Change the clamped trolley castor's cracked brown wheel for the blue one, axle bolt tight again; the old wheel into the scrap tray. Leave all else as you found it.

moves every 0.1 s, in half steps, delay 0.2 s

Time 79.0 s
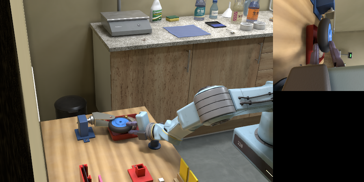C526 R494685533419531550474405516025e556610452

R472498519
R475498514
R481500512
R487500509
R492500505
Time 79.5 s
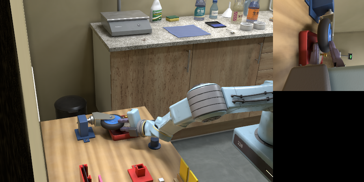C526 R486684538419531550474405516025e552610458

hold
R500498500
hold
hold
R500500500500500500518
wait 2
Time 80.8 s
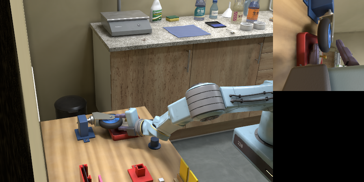C526 R485685539419531550474405516043e551611460

R523488486496502500500
R525474488488504503500
R520468496467512507500
R511470507445522509500
R504474516429530511500
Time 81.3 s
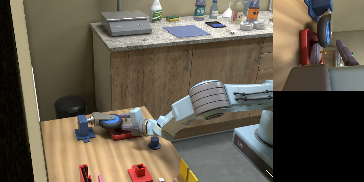C526 R490682536420532550475405521043e553606457

R500478516419538512500
R498478518417544512500
R498478520419550512500
R500480520423556510500
R498484518426558505500
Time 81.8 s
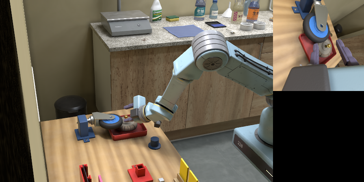C526 R491675539430556545502439579043e555576483

R498490522428562505500
R499496526432566503500
R497502528436570500500
R497504528440574498500
R497504528445576493500
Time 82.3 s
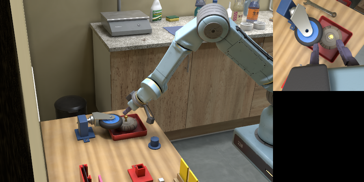C526 R491671545449579533556502583043e560564506

R497504526447580491500
R497504526453582489500
R499502528458584486500
R499506526464586483500
R499510526468586481500
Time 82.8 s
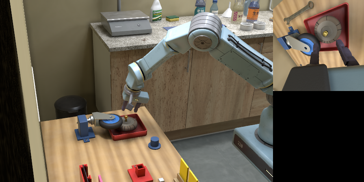C526 R490672553473595517596525513043e553573503

R500518520474578480500
R501524514480562484500
R501524508489540489500
R501518506495518494500
R500510500
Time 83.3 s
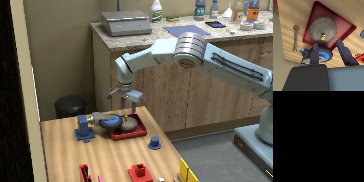C526 R489675559497600502580503439043e544589506

R500504498500502500500
hold
hold
hold
R500504498500498500479
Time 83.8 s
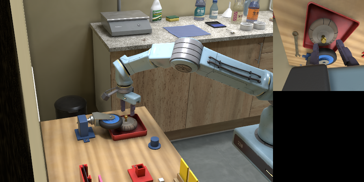C526 R490678560500600500574500432043e542592507

R499508494
R499516490
R499520490
R501520494
R502514496
R502508498
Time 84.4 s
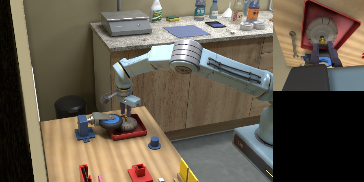C526 R489681558500600500574500433022e542594506

R502504498
hold
hold
hold
R500500500500500500477
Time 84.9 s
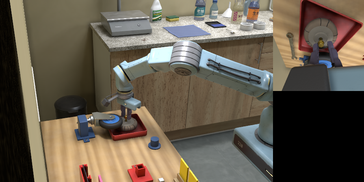C526 R490683557500600500574500433022e542595505

hold
hold
hold
hold
hold
R500496500
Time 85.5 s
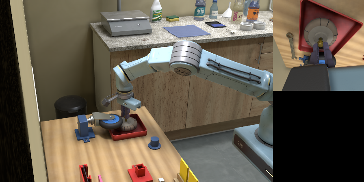C526 R490683557500600500574500433012e542595505

R500490500
R500476500
R500460500
R500450500500488500500
R500450498500466500500
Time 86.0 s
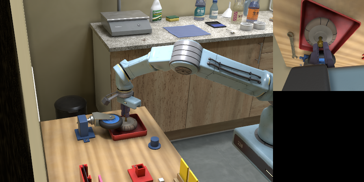C526 R490681558500600500574500433012e542593505

R498458496500442500500
R495468494500420500500
R495476494500406498500
R497478494502402498500
R499480492502400500500e516472521
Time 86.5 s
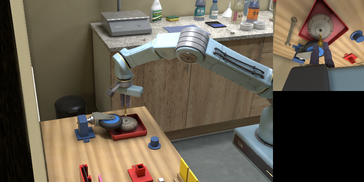C526 R489669557500600500595500469012e547583509

R499478492500400500500e516474521
R499480494500400500500
R499480494500400500500
R499482492502400500500
R495486490502400500500
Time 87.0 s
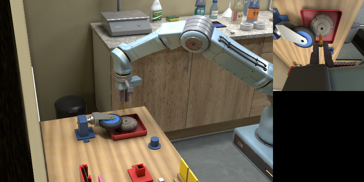C526 R489663555500600500580500560012e551576516

R493492489500400500500
R491496487500400500500
R489496487500398500500
R489496487500400500500
R489496489500400502500
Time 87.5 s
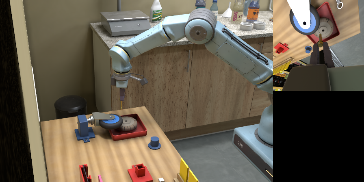C526 R487660552500600500497500600012e555572523

R487496491500400502500
R487496491500398500500
R487498491500400500500
R485498489500398500500
R483498492502398500500
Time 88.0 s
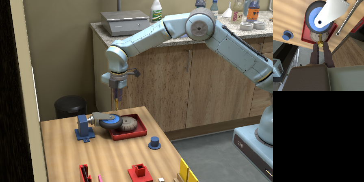C526 R484659549500600500416500554012e556572530

R483496492502398500500
R483494492500400500500
R485496493500408500500
R487500495500420500500
R492502497500442500500
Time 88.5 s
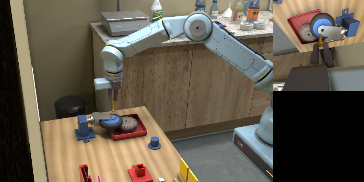C526 R479658547500600500408500462012e555576536

R494508499500470500500
R498508498500488500500
R500504498500496500500
hold
hold
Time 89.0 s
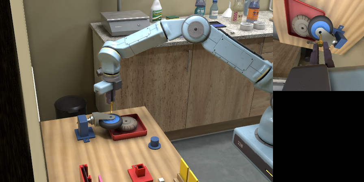C526 R477659546500600500434500425012e554579539

R498506502
R498510504
R496516504
R496520504
R498520502
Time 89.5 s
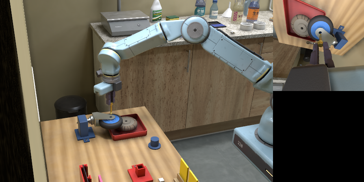C526 R477660546500600500434500425012e553580539

R500518500
R500516500500498500500
R500516500
R500512500
R500508502
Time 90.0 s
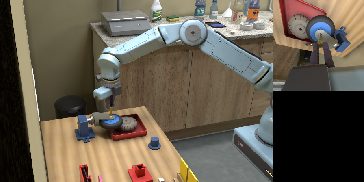C526 R476665547500600500435500424012e552582539

R500504502
hold
hold
R502504500
R502510500
R500518500
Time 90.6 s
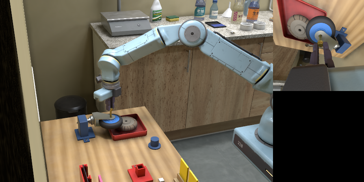C526 R476667547500600500435500424012e551583540

R502524498
R502524498
R502520498
R502518498
R502516498
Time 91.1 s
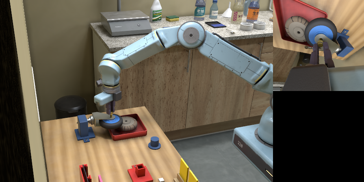C526 R477672546499600500435500424012e551585540

R502510498
R504508500
hold
hold
R504508498500516498500
R506506497500536498500
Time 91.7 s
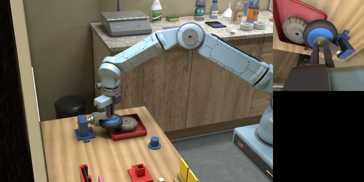C526 R476674546499600500435499424012e550586540

R506504495500564498500
R505504493498588498500
R505504491498602498500e493494465
R503504492500608500500
R501504492500612500500
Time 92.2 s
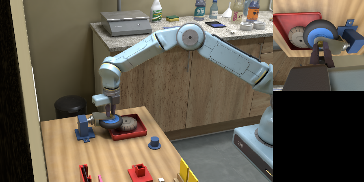C526 R477674546499600500408499461012e550585537

R499504490498614500500
R495502492498614500500
R493502493500614500500
R491502495500614500500
R489502495498616500500
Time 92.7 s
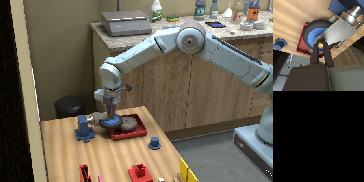C526 R478674544500600500421500561012e548584527

R490502497500614500500
R488502499500616500500
R488502501500614502500
R488502505500614502500
R489502507500614502500
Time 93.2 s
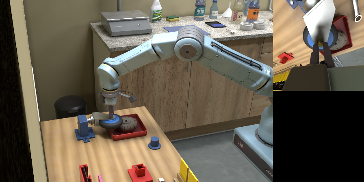C526 R477674543501600500517500599012e545587518

R491502509500614502500
R493502509500616502500e487526467
R495502511500616500500
R497502510500616500500
R499502510500614502500
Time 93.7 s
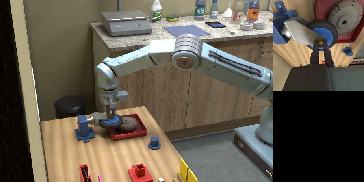C526 R475675543500600500595500532012e543592509

R501502510500614500500
R503502510500616500500
R505502508500616500500
R507502507500616500500
R509502505498616500500
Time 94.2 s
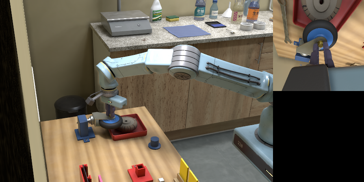C526 R475675545500600500572500431012e540598503

R508502503498616500500
R508500499500612500500e493534471
R508500497500604498500e495534472
R506500495498580500500e496526480
R504500496498552500500
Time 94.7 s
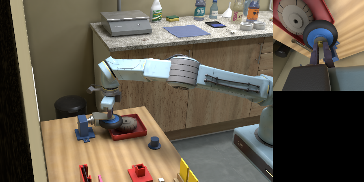C526 R476675546500600500473500404012e539605496

R504500496500528500500
hold
hold
R502500496498500498511
hold
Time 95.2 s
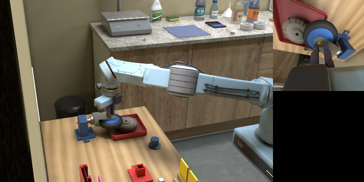C526 R477675546499600501434500425012e538609493

hold
hold
hold
R500500498500496500500
R500498500500490500500
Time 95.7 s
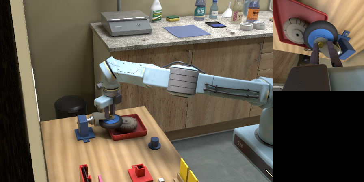C526 R477675546500600500434500425023e538609493

R500498504500466500500
R499496508500438500500
R495498507500414500500
R490500505500396500500
R490500501500390500500
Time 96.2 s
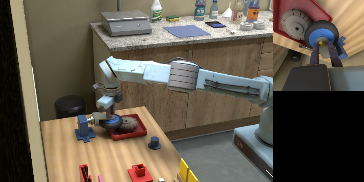C526 R477674547500600500464500407023e539607495

R490498499502386500500
R491500495502386500500
R491500493500386500500
R493500495500386500500
R495500490500388500500e504484518
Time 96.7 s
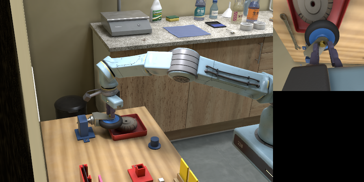C526 R474675547500600500564500423023e540600503

R497500488502388500500
R499500490502388500500
R503500492500386500500
R505500491500386500500
R505500491502386500500
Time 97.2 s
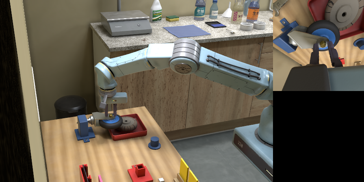C526 R473674544500600500598500521023e541594509

R507500493502388500500
R510500495502386500500
R510500497502386500500
R512500497500386500500
R512500501500386500500
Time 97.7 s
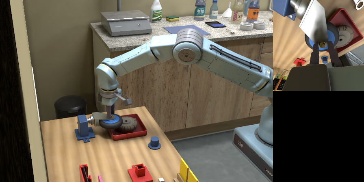C526 R475674542500600500527500596023e544588516

R511500505502388500500
R509500505502388500500
R509500507500384500500
R507500509500386500500
R503500510500388500500e507500531
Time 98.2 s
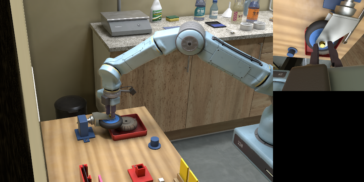C526 R478674543500600500427500569023e548583525

R501500510500390500500
R501502510500394500500
R499502512500392500500
R495500507500402500500
R494500503500418500500
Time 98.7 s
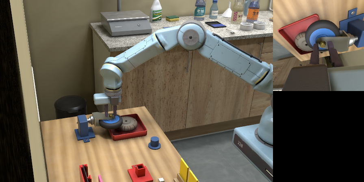C526 R479674546500600500405500470023e550583535

R494500501500446500500
R494500499500474500500
R498500496500490500500
R500500498
hold
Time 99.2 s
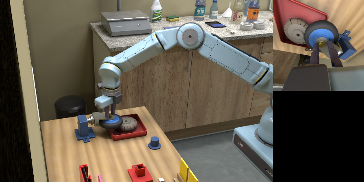C526 R477674546500600500434500425023e550586540

hold
R500502500500500500477
hold
R500500500
hold
hold
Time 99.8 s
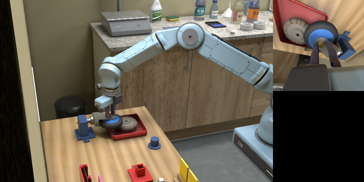C526 R477675546500600500435500424016e550586540

hold
R502500502500502500500
R502500502500512500500
R502502500500528500500
R504502500500558500500
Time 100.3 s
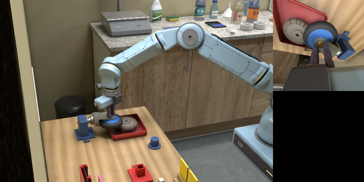C526 R477675546499600500434499425012e550586540

R504502498500586498500
R502502496500602498500
R502502496500608500500
R500502496500610500500
R500502496500612500500
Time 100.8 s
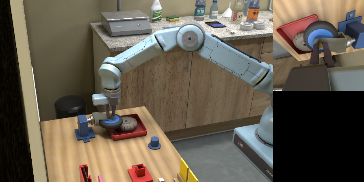C526 R477675545500600500401500487012e549585535

R498502496500614500500
R496502496500612500500
R494502497500614500500
R494502499500614500500
R492502501500612500500
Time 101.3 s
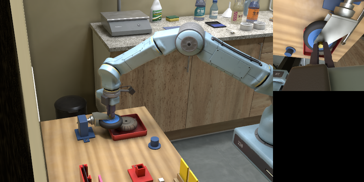C526 R477675543500600500441500581012e547584526

R492502501500612500500e488518461
R492502503500614500500e488518463
R492502503498614500500e489520467
R492502505498614500500
R495502507500612500500
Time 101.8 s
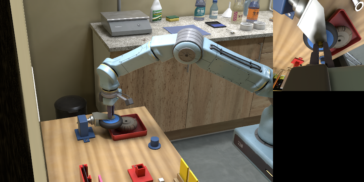C526 R476675543500600500543500590012e545588516

R495502507500612500500
R497502506500612500500
R497502506500612500500
R499500508498614500500
R501500506498616500500
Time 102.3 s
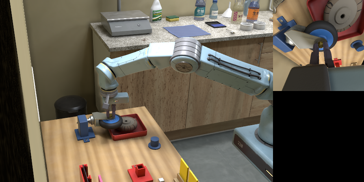C526 R475675544500600500600500505012e542593509

R501500506500614500500
R503500506500614500500
R504500504500614502500
R504500502500614502500e493526471
R504500502498612500500
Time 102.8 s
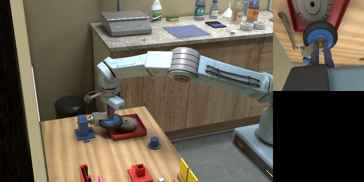C526 R475675546501600500551500414012e540599502

R504500500498610500500
R504500498500606500500
R502500498500586500500
R502500498500560502500e496520484
R500500498500534502500
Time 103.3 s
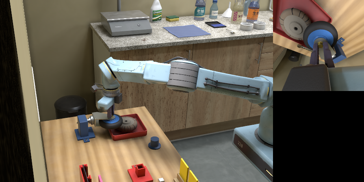C526 R477675546501600500452500412012e539606495

hold
R498500498500502500500
hold
R498500498500498500511
hold
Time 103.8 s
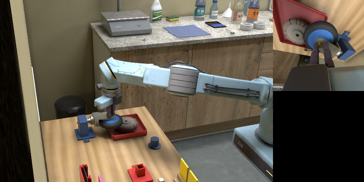C526 R477675546500600500434500425012e538609493

hold
hold
hold
R498500498498496502500
R500498500498492502500
R500498504500474500500
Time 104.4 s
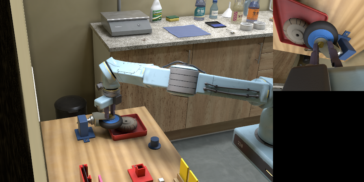C526 R477675546501600501434501425023e538609493

R499498506500446500500
R497498508500418500500
R492500505502400500500
R490500501502390500500
R490500499500386500500
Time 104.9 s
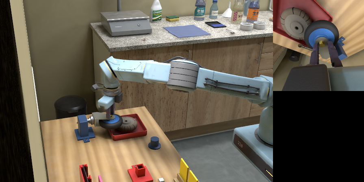C526 R477675547500600500467500406023e539605496

R492500499500384500500e503482526
R491500495502386500500
R491500491502386500500
R493498493502386500500
R497500492500386500500
